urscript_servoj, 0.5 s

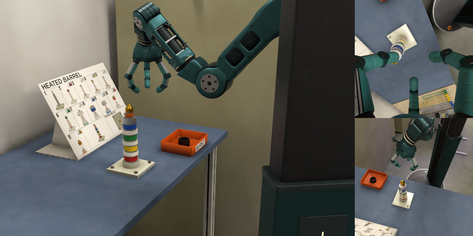R joints -61 33 104 -37 -111 -139, 355 364 289, -1 0 -100, -100 3 1, 60, tips 0 -38 144, 33 19 144, -33 19 145. Torso joints 840. Base. Camera -1011 436 652, 94 -11 -32, -12 -99 0
servoj([-1.0585, 0.5709, 1.8064, -0.6494, -1.9302, -2.4263])
rq_move(152)
set_thumb([0.000, -0.038, 0.144])
set_index([0.033, 0.019, 0.144])
set_middle([-0.033, 0.019, 0.145])
set_torso([0.840])
set_base([0.000, 0.000, 0.0000])

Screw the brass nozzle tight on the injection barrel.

halt
